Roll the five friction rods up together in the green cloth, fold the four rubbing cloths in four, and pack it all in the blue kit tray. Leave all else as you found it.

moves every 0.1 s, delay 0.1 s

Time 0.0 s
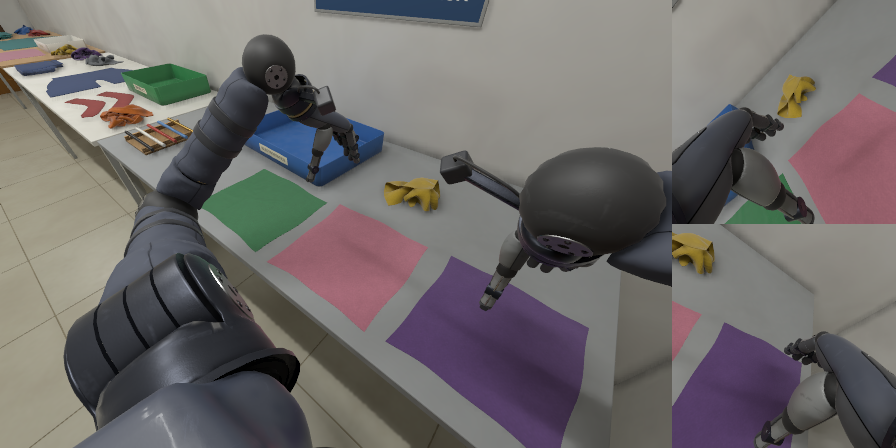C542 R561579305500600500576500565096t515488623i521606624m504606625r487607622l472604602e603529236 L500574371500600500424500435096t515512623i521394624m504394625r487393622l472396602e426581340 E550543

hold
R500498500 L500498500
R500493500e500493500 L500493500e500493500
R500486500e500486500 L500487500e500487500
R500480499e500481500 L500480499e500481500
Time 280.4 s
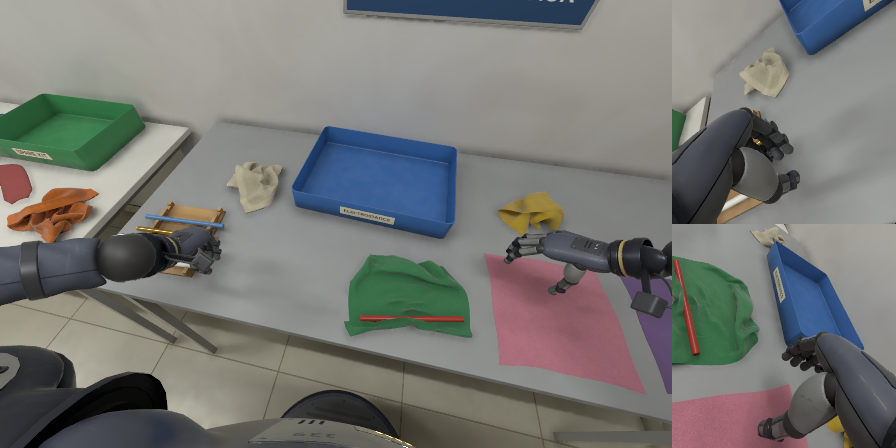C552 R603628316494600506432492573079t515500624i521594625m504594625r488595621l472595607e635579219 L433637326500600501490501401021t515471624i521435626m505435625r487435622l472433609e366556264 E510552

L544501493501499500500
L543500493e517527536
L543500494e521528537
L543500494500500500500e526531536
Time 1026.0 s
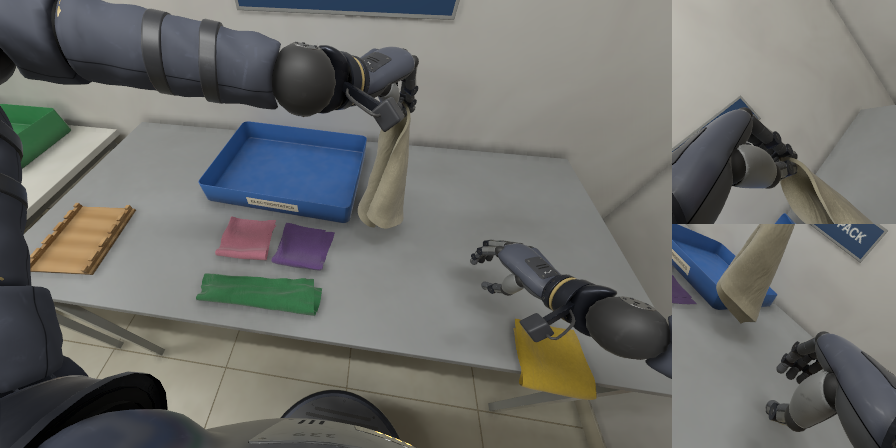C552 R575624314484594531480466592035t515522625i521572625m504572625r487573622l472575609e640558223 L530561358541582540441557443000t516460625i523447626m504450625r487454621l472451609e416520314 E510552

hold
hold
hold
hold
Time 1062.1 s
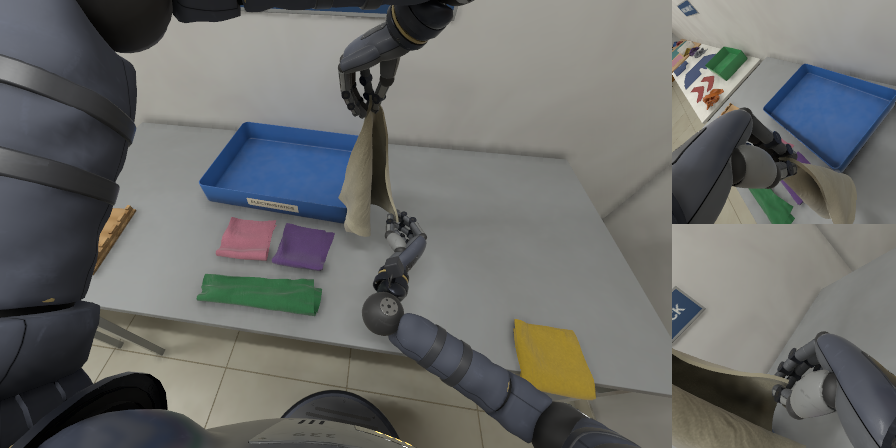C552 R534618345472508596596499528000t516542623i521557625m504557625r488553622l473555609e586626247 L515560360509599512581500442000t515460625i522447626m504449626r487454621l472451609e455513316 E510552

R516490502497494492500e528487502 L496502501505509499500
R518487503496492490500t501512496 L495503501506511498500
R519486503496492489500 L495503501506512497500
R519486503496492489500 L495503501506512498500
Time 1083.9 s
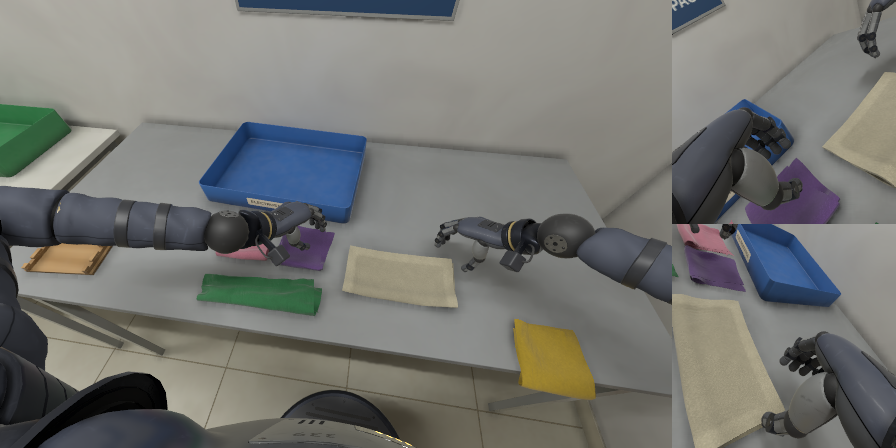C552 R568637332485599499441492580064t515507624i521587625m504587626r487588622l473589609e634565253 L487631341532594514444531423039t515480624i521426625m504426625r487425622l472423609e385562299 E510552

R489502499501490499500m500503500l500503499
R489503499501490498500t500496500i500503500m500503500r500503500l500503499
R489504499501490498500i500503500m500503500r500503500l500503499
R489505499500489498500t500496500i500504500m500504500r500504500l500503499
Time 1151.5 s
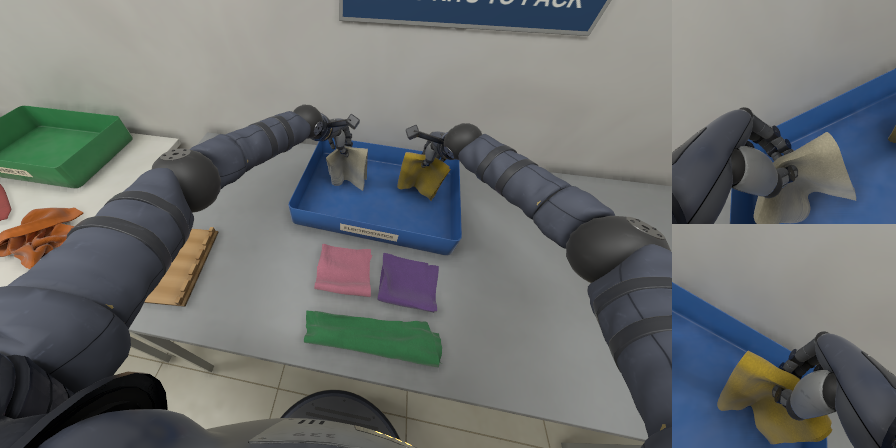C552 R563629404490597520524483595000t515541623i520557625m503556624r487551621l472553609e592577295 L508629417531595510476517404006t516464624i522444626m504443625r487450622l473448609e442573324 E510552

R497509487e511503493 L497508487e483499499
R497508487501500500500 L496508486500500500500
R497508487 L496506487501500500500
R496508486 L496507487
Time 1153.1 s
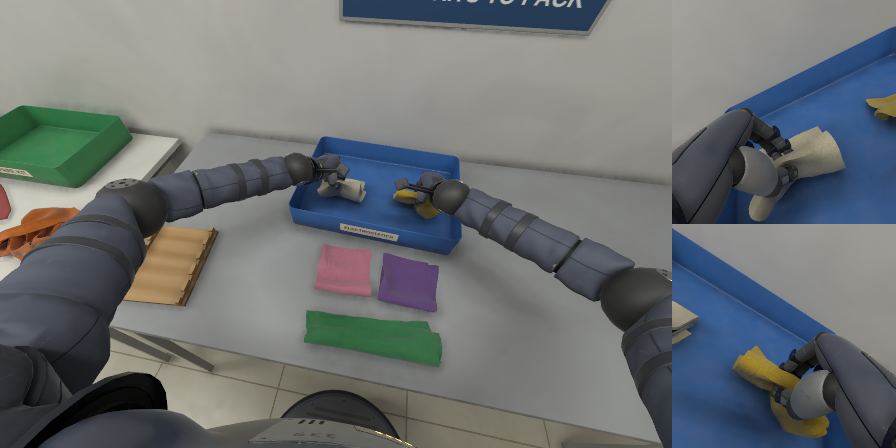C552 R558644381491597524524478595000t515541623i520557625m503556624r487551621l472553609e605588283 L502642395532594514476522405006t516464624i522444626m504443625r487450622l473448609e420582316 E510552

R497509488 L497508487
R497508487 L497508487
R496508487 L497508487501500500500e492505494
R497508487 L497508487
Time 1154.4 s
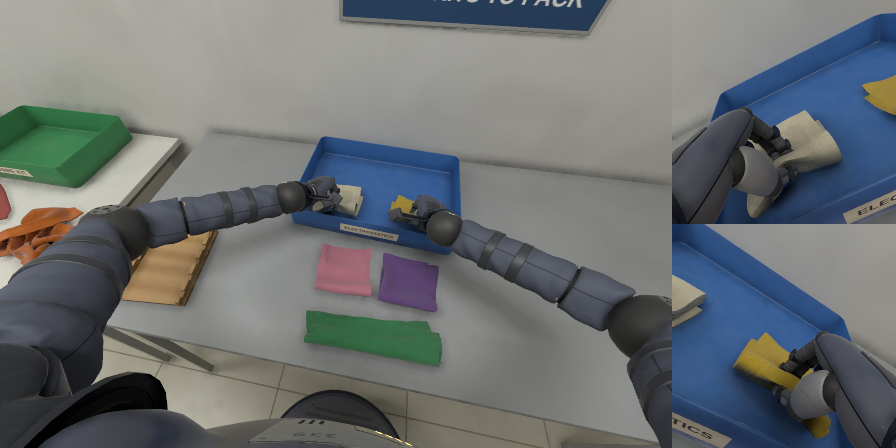C552 R555652370492596526524476594000t515541623i520557625m503556624r487551621l472553609e607594276 L499650384532593515476524406006t516464624i522444626m504443625r487450622l473448609e413588310 E510552

R501500499494500500500t501504499i500496499m501500500r500505501l500505500 L501500499496499505500t500490497i499505498m500502499r500495500l499495500
R500500499493500500500t500495501i500503500m500504501r500509500l500507500 L501500499494499506500t500500499i499497499m500497500r500490500l499492500
R499500500493500500500t499492502i500505500m500505501r500509500l500508500 L501500499494499506500t500502500i500496500m500496500r500490500l499491500
R499499500492500499500t499488501i500508500m500507500r500508500l499509500 L501500499494500506500t500506500i500493500m500493500r501491500l500492500
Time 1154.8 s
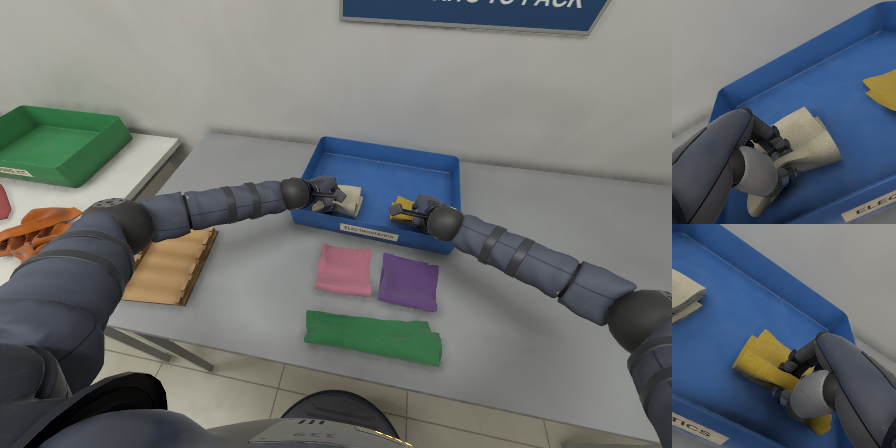C552 R555652370492598518524484596004t515538623i521558625m504558625r487558621l472558609e606591279 L499650383526596510477516404010t515466624i521441625m504441625r487443622l472442609e416585313 E510552

R500500499492500499500t500494501i500504500m500504500r500504500l500505500 L501500499494500506500l501493500
R500501499493500500500t500496500i500504500m500504500r500504500l500505500e498491508 L500501499493500506500t500505500i500493499m500495500r500495500l501494500
R500502498492500501500t500497500i500503500m500503500r500504500l501504500 L501502499493500505500i500497500r500496500l500495500
R500502499492500500500 L501501499494500505500t500501500l500497500
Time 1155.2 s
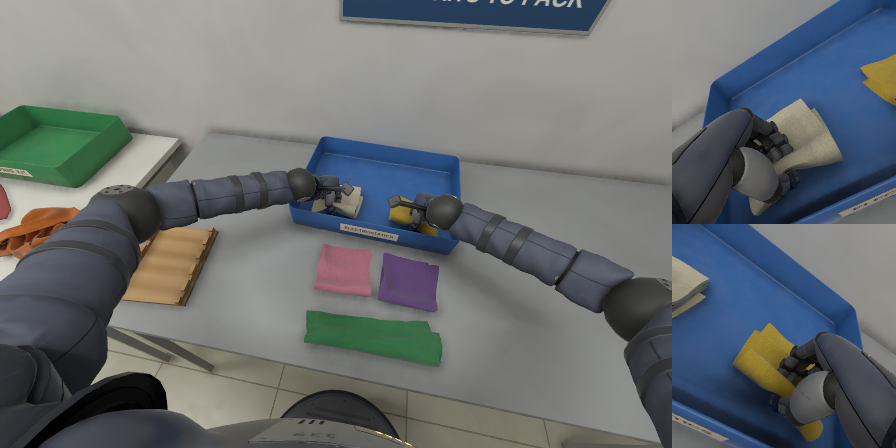C552 R555652369493600507524495597019t515530624i521564625m504564625r487565622l472566609e605588282 L499650383517598500476504403023t515472624i521434625m504434625r488435622l473433609e420581317 E510552

R498502498492500500500t500497500i500502500m500503500r500503500l500503500 L500501498494500505500t500501500i500499500m500499500r500498500l500498500e510491507
R499502498492500500500m500502500 L500502497493500505500
R499502498493500500500t500498500i500502500m500502500l500502500 L499502498493500505500t500501500m500499500r500498500l500498500
R499502497493500500500 L500502497494500505500t500501500m500499500r500499500
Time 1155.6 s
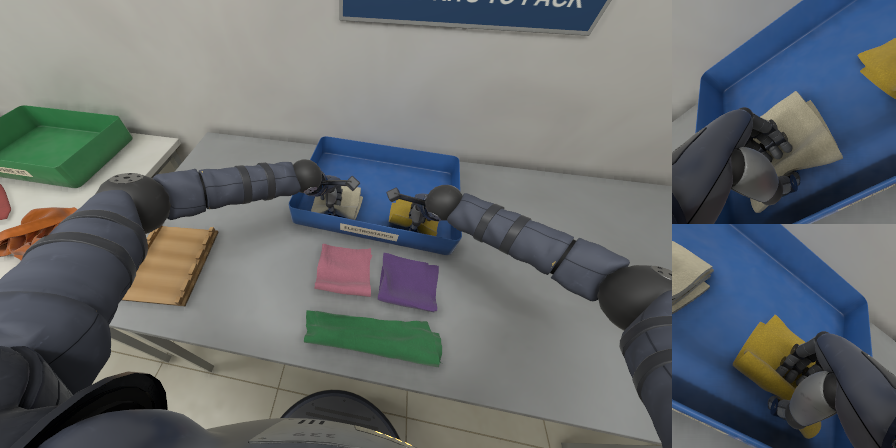C552 R555653368493600495524507597026t515526624i521567625m504567625r487568622l472570609e603587285 L499651381510599490476493403026t515473624i521432625m504433625r488432622l472431609e424578319 E510552

R499501497493500500500 L500501496495500506500m500499500r500499500
R499501497494500500500 L500501495496500505500m500499500
R498500496496500500500 L500501495497501504500i500499500
R499500497498500500500
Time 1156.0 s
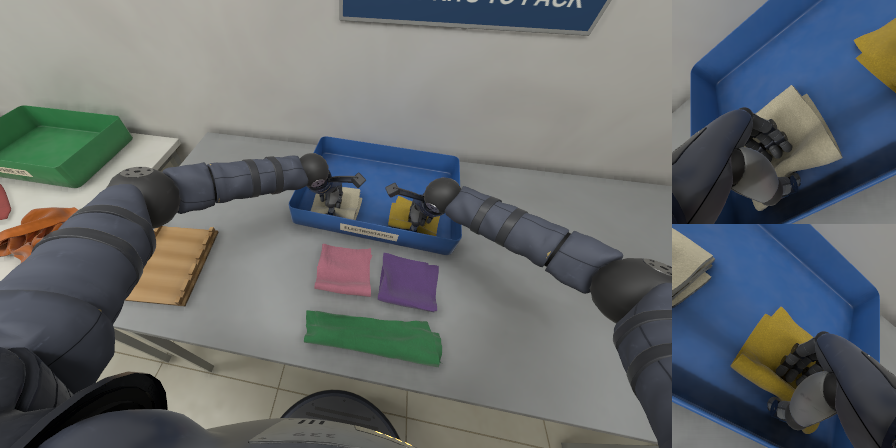C552 R554654366493599485524516596027t515526624i521568625m504568625r487568622l473571609e601586286 L499652379503599483477485404027t515474624i521432625m504432625r488431622l472429609e427577320 E510552

L499501499499500501500m501499501
hold
L500500500
hold
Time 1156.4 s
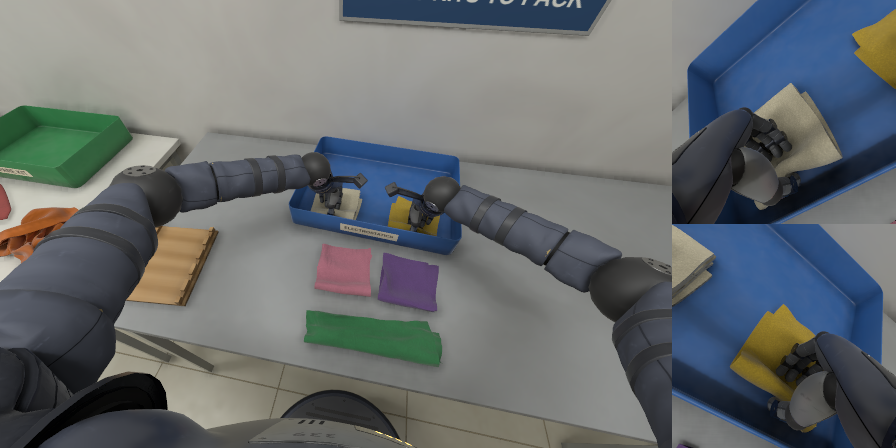C552 R554654365493598484524517596028t515526624i521568625m504568625r487568622l473571609e601586286 L499652379501598482476483404028t515474624i521431625m505431626r488431622l472429609e428577321 E510552

R500499500
R500495500 L500496500i500501501m499500500
R500490501501500500500 L500491500501500499500
R500485501502500500500 L500486501
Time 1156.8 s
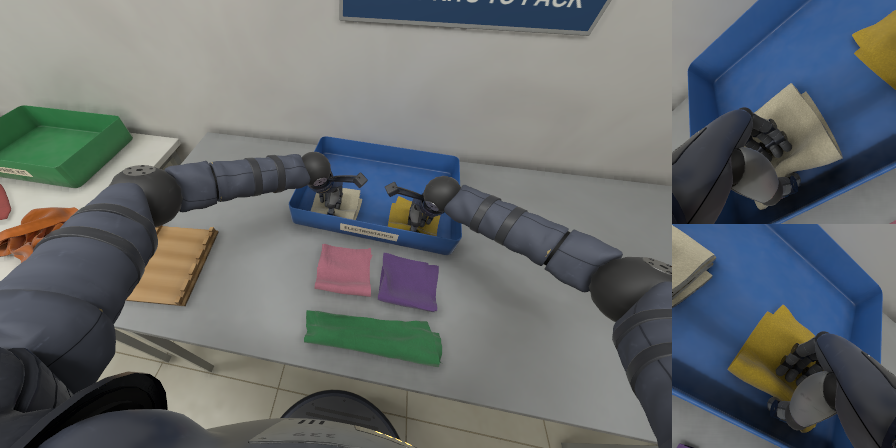C552 R554653365493599485524517596028t515526624i521568625m504568625r487568622l473571609e602585286 L499651379501598482476483404028t515474624i521431626m504431626r488431622l472429609e427576320 E510552

R500482500502500500500 L500482501501500499500
R500480500503500501500 L500480501502500498500i500500499
R500480500504500501500 L500481499504500497500
R501480499505500500500 L498482499505500497500e487490499
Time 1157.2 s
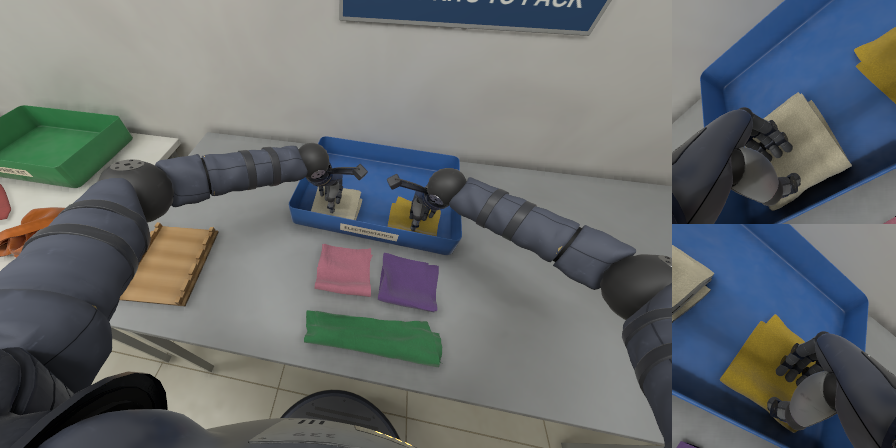C552 R554645366492599489524513596028t515526624i521568625m504568625r487568622l473571609e605583285 L499643380504599485476487404027t515474624i521432625m504431626r488431622l472429609e423574320 E510552

R501480498507500499500 L497481499506500497500
R502480497508500499500e512492494 L496481498507500497500
R502480496507500500500 L496482496507500496500
R503480495507500500500 L494482496506500496500
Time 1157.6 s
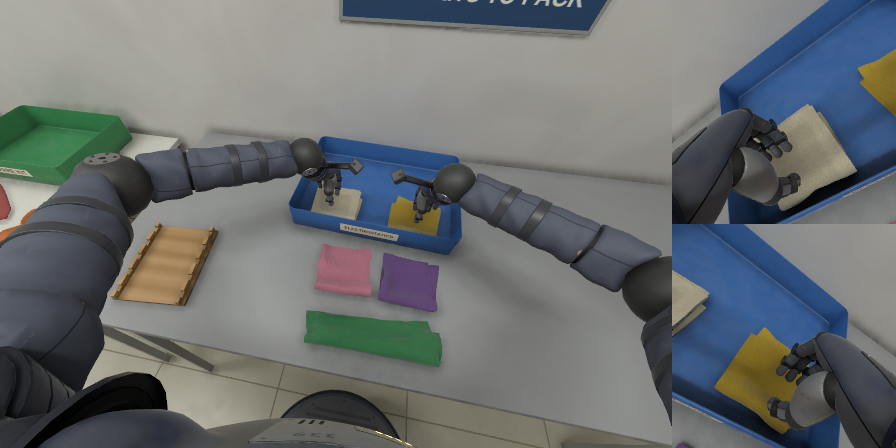C552 R555636365493600499524503597028t515526624i521568625m504568625r487568622l473571609e610580283 L498635379508600495476497403028t515474624i521432625m504431626r488431622l472429609e417570319 E510552

R504481495508500500500 L492483496506500496500
R505482495508500500500 L492483496507500496500
R505482494507500499500 L492484495507500496500
R504486494506500499500 L493487496505500497500
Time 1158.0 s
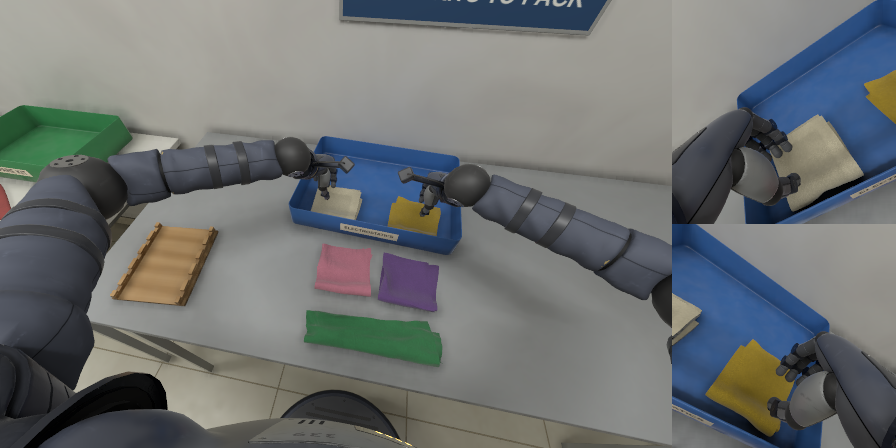C552 R557628364493599511524491597028t515526624i521568625m504568625r487568622l473571609e615578279 L495627378514599505476509403028t515474624i521432625m504431626r488431622l472429609e409569315 E510552

R502491496504500500500 L495492497503500498500
R501496499 L497497499502500499500
hold
R500500500 L500500500
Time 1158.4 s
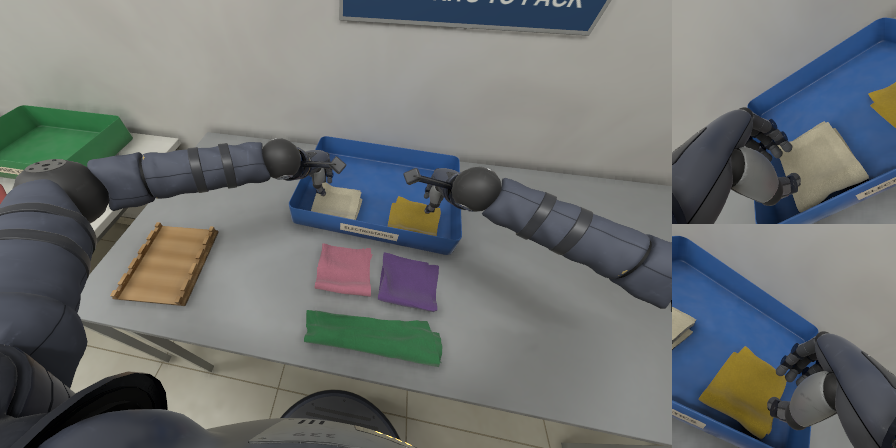C552 R557624363493599516524486596028t515526624i521568625m504568625r487568622l473571609e616578277 L493624377517598510476514404028t515474624i521432625m504431626r488431622l472429609e406569314 E510552

hold
hold
hold
B497500499
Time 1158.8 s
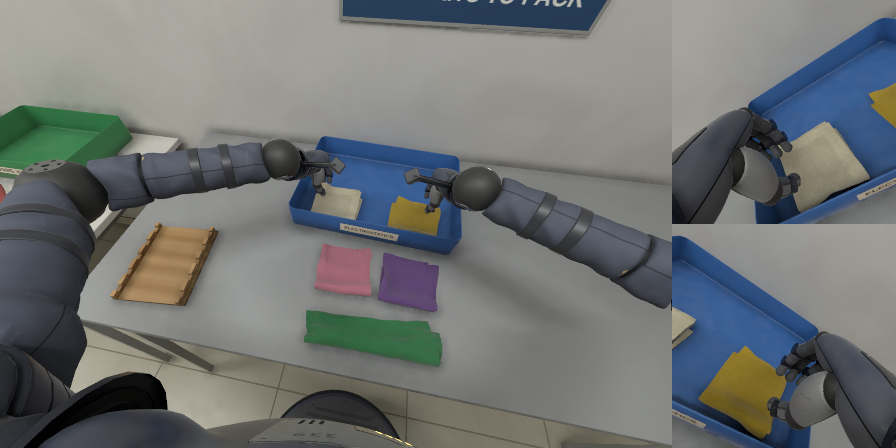C552 R557624362493599516524486596028t515526624i521568625m504568625r487568622l473571609e616578277 L493624377517598510476514404028t515474624i521432625m504431626r488431622l472429609e406569314 E510552

B486500499
B470500500
B456500500
B450500500
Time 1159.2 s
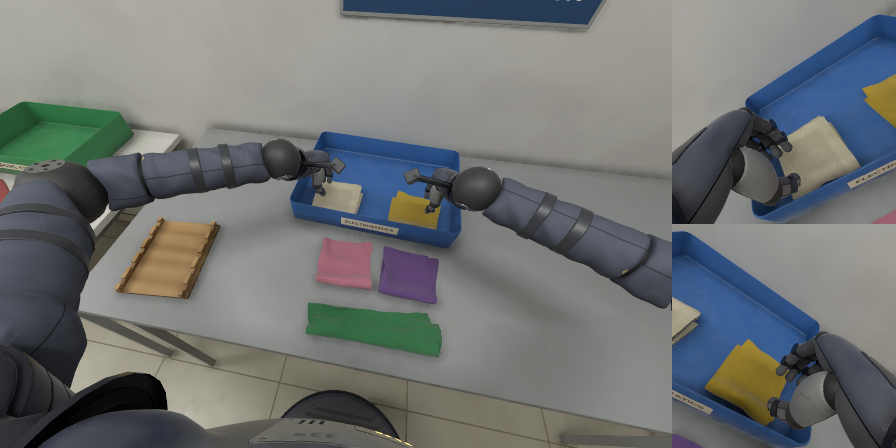C552 R557625361493599514524488596028t515526624i521568625m504568625r487568622l473571609e616578273 L493625375517598509476513404028t515474624i521432625m504431626r488431622l472429609e405569310 E510552

B451500500
B458500500
R501503505 B471500499
B488500499
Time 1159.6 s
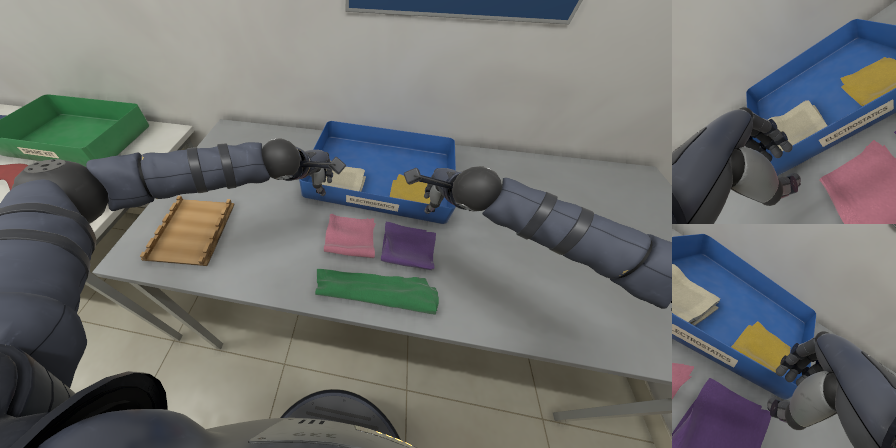C551 R558623363493598516524486596028t515526624i521568625m504568625r487568622l473571609e617578280 L493623378517598511476515404028t515474624i521432625m504431626r488431622l472429609e406569317 E510552

hold
hold
hold
hold
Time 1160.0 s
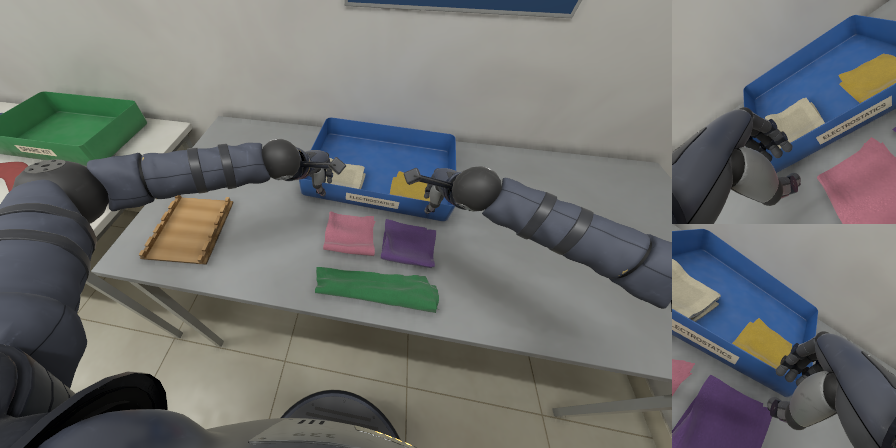C552 R557625362493599515524487596028t515526624i521568625m504568625r487568622l473571609e616578276 L493625377517598510476514404028t515474624i521432625m504431626r488431622l472429609e406569313 E510552

hold
hold
hold
hold
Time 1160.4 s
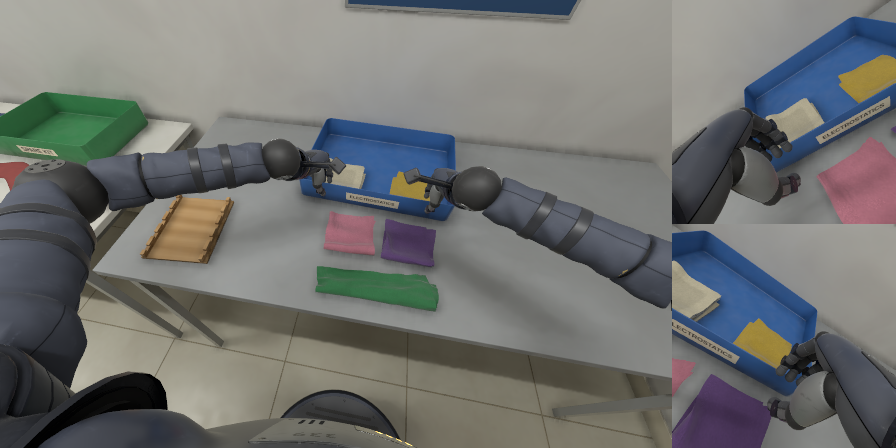C552 R557624362493599515524487596028t515526624i521568625m504568625r487568622l473571609e616578277 L493624377517598510476514404028t515474624i521432625m504431626r488431622l472429609e406569314 E510552

hold
R504500492501496499500t500498500i500501500m500501500r500502500l500502500 L493499492501504501500t500501500i500499500r500499500l500499500
R510501484501491499500t500496500i500504500m500504500r500504500l500504500 L486500486502508501500t500502500i500498500m500499500r500498500l500498500
R514503478502487498500 L480502481503511501500
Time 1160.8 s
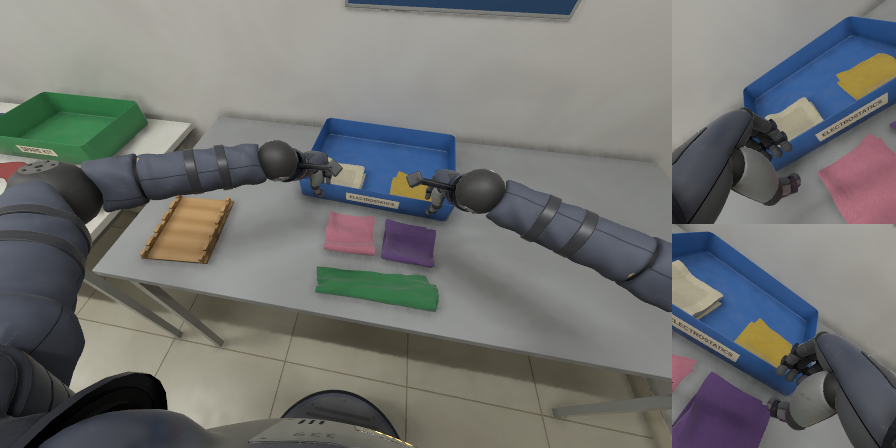C552 R559625359493598516518485597031t515524624i521570625m504570625r487570622l473573609e619577273 L490624374517598510470515406029t515475624i521431625m504431626r488430622l472428609e402569311 E510552

R516504474502484497500t500497500i500503500m500503500r500503500l500503500 L476503478503513502500t500503500i500497500m500497500r500498500l500497500
R516505473502483497500t501497500i500503500m500503500r500503500l500503500 L476504477503514503500l500498500
R514505474502484498500t501496500i500503500m500503500r500504500l500503500 L478505478504515502500t501503500i500497500m500497500r500498500l500497500
R513506475502484498500t500496500i500504500m500504500r500504500l500504500 L480507479504515502500r500498500
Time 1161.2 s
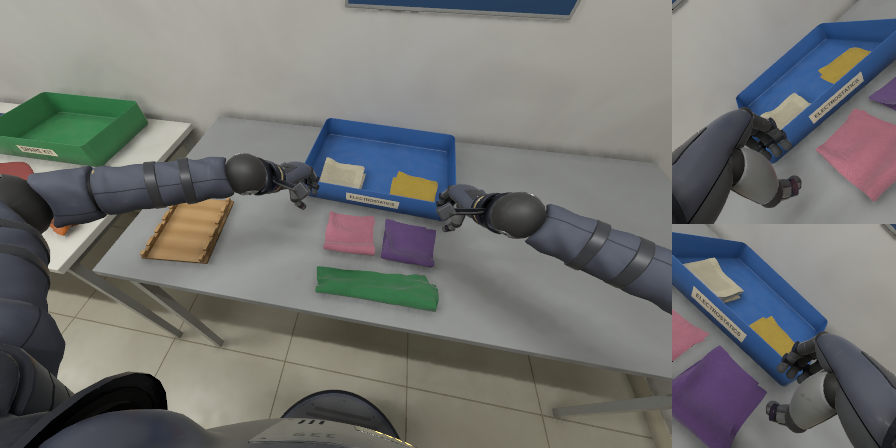C552 R566626349493598518493482598039t515520624i521574625m504574625r487575622l473577609e629574260 L480626365516598513451519415035t515478624i521428625m504428626r488428622l472426609e390567303 E510552

R512506476502483498500t500496500i500503500m500503500 L482508479503514502500t500502500i500498500m500498500r500497500l500498500
R510507476502483498500t500496500i500504500m500504500r500503500l500504500 L485507480503514502500t500502500r500498500
R508507477502483498500m500503500r500503500 L487508480503515502500t500502500i500498500m500498500r500498500l500498500e486490486
R506508478502485499500t500496500i500504500m500504500r500504500l500504500 L489509481503515500500t500502500e489490488
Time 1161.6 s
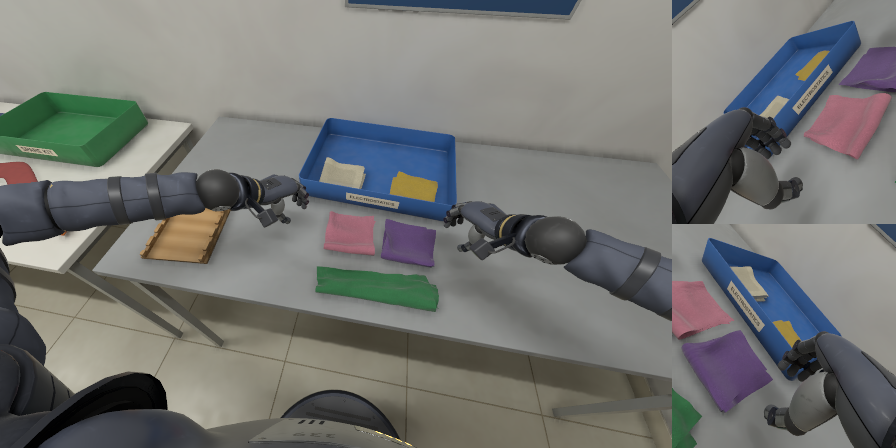C552 R570629338492598519468479592048t515515624i521579625m504579625r487579622l472581609e635569248 L473629356515598515433521429040t515480624i521426625m504426626r488425622l472423609e382563295 E510552

R505509479502487500500i500503500r500504500 L491510482503516498500t500502500i500498500m500498500r500498500l500498500e490490489
R504510480502487501500t500496500i500504500m500504500r500504500l500504500 L492511483502516496500t500502500e494487494
R504510481502488502500t500498500i500502500m500502500r500502500l500501500 L494512484502515496500t500502500i500498500m500498500r500498500l500498500e499479502
R504509485502491502500t500495500i500504500m500504500r501504500l500504500 L498511489502512496500t500502500e508471514
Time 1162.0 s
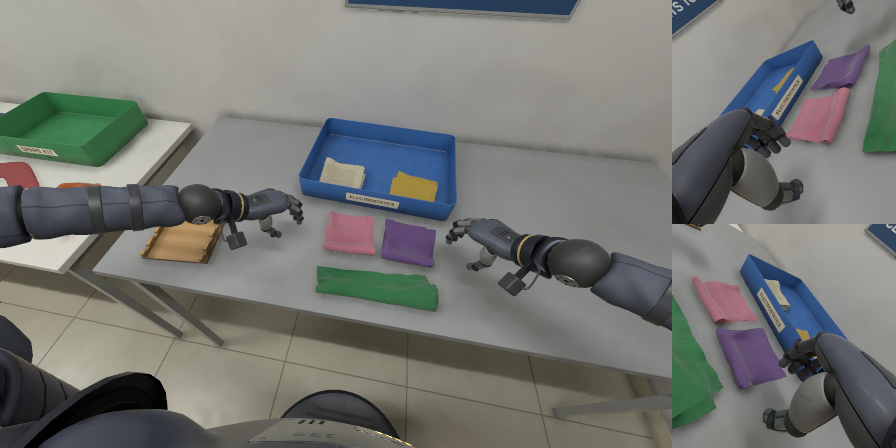C552 R572633329487597521451476584056t515511624i521583625m504583625r487583622l472586609e638565240 L470634348523596514420527447044t515483624i521424625m504423626r488423622l472421609e380557292 E510552

R503507488502493501500l500502500e500496496 L497509493502509497500e515464520
R502507490501493501500l500502500e502493497 L493507495502507498500r500499500e512472515
R501507491501494501500i500501500m500501500r500501500e501492499 L494508492501508498500t500501500i500499500m500499499r500498500l500498500e506488505
R500506491501494501500t500497500i500503500m500503500r500503500l500503499 L496509491500508498500t500502500i500498500e504500504
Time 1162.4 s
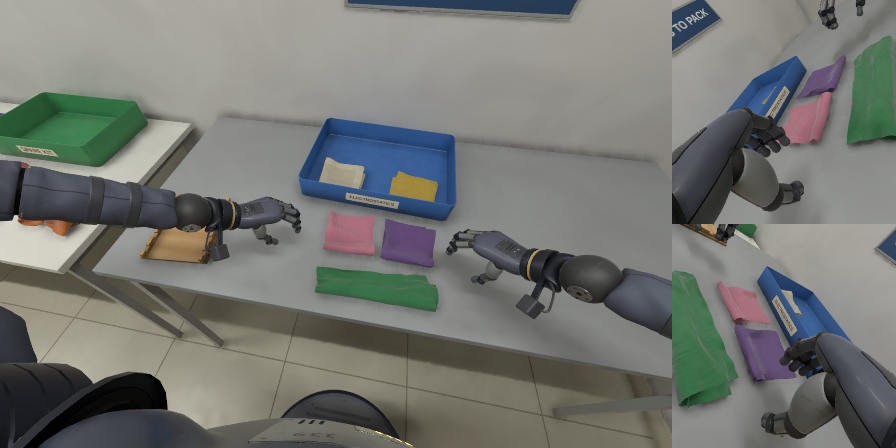C552 R573637325483596522443473578063t515508624i521586625m504586625r488586622l472589609e638562238 L468637345529595514415532459046t515484624i521423625m504422625r487422622l472420609e383547298 E510552

R499506490501494501500 L496510491500508498500e503502503
R500506491501494500500 L497509493501508498500t500501500
R501508492501494500500 L498509494501507498500
R500507493501494501500t500499500i500501500m500501500r500501500 L499509495501507498500m501499500
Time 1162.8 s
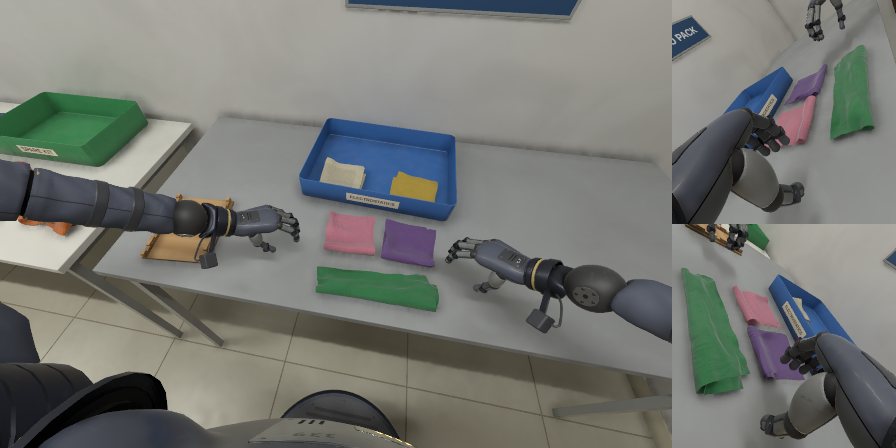C552 R573639321481596522437471572068t515505624i521588625m504588625r488589622l473589609e639560238 L468641342534593511412535469049t515485624i521421625m503422625r487421622l472419609e385548299 E510552

R500506492501495501500 L499508495501507498500
R499504493502496501500 L499506496501505499500e501504502
L498503497
R499500499500499500500 L499501499500501500500
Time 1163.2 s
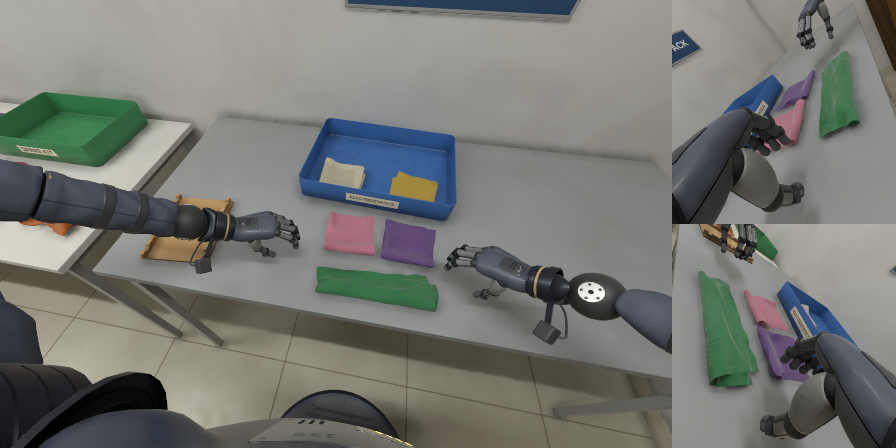C552 R573641318478595522433469568069t515504624i521589625m504589625r488590622l473589609e638564235 L467644340536593510410537476049t515485624i521421625m504421625r487421622l472419609e386550300 E510552

hold
hold
hold
R500500500
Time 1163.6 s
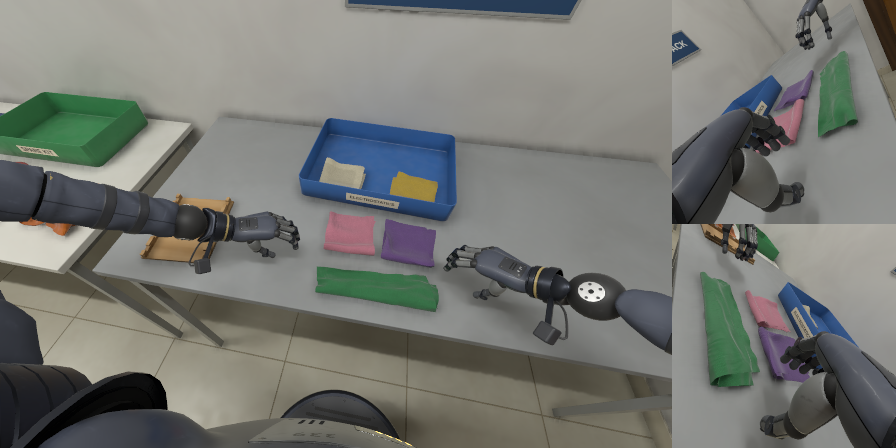C552 R573641318478595522433469567069t515504624i521589625m504589625r488590622l473589609e638564235 L467644340536593510410537477049t515485624i521421625m504421625r487421622l472419609e386549301 E510552

hold
R499500500
hold
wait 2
R498500500500501500500t500499500i500501500m500501500r500501500l500503499
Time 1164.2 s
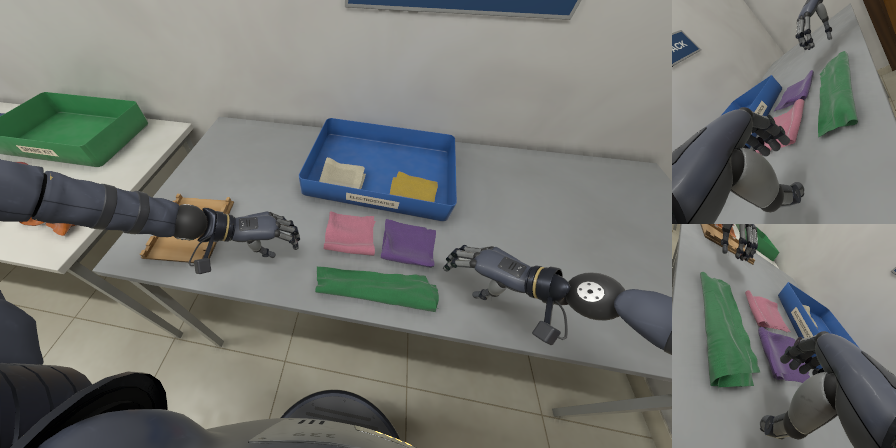C552 R573641318478595522433469567069t515504624i521589625m504589625r488590622l473589609e638564235 L467644340536593510410537477049t515485624i521421625m504421625r487421622l472419609e386549301 E510552

R496500500499502499500
R495500501499502500500
R488500502500502501500e499487519
R486501501499502501500
